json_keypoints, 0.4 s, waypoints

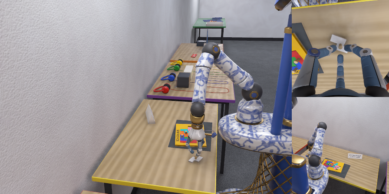R 342 242 55, -1 0 -100, 57 82 0, 24, tips 0 -20 146, 18 10 146, -17 10 146. Base. Camera 269 1596 899, 23 -90 -36, -97 -24 -3
{"arm": {"points": [342.4, 241.7, 175.1, 329.1, 224.0, 55.2, 354.1, 260.2, 55.1], "thumb": [0.0, -19.9, 146.3], "index": [17.8, 10.0, 146.2], "middle": [-17.0, 9.9, 146.4]}, "base": [0.0, 0.0, 0.000]}

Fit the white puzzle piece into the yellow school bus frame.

{"arm": {"points": [342.8, 241.2, 148.1, 332.1, 227.1, 28.1, 352.2, 256.2, 28.1], "thumb": [0.0, -15.9, 146.3], "index": [13.8, 8.0, 146.2], "middle": [-13.0, 7.9, 146.4]}, "base": [0.0, 0.1, 0.000]}
